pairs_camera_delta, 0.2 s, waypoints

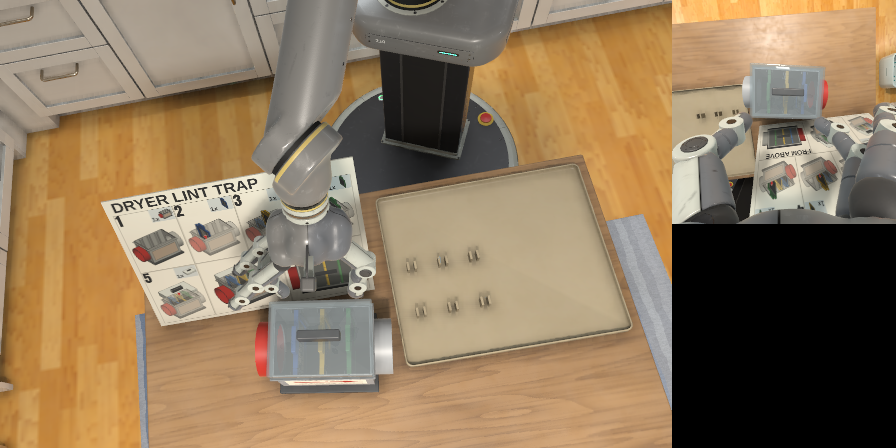R -27 93 902, 6 64 76, -100 2 6, 86, tips 0 -56 176, 30 117 163, 0 53 178, -30 119 162. Camera 1139, -10 -37 -92

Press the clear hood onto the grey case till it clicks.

position x=+4 y=-21 z=-9 rotation rx=+0.5 ry=+0.1 rz=-0.2 grip=+1 thumb thumb_x=+0 thumb_y=+1 thumb_z=+0 index index_x=+0 index_y=+6 index_z=-5 middle middle_x=+0 middle_y=+1 middle_z=+0 ring ring_x=+0 ring_y=+6 ring_z=-5
